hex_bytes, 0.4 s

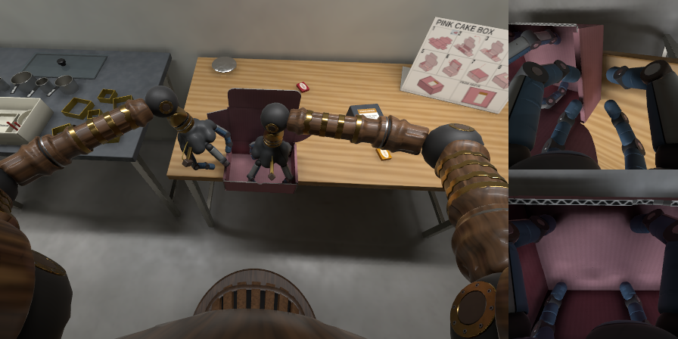R 58 790 467, 0 100 1, -68 -1 73, 140, tips 0 -80 178, 79 0 178, 0 80 179, -80 0 179. L -122 719 475, 43 90 -2, -68 30 -67, 59, tips 0 39 179, 39 0 179, 0 -39 179, -39 0 178. Base. Camera 810, 0 86 51, 100 0 0

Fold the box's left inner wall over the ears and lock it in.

8027FA7FB8008008004828008008008008008008008008008008008007DA8338DB800800800B24800800800800800800800800800800800800800800800
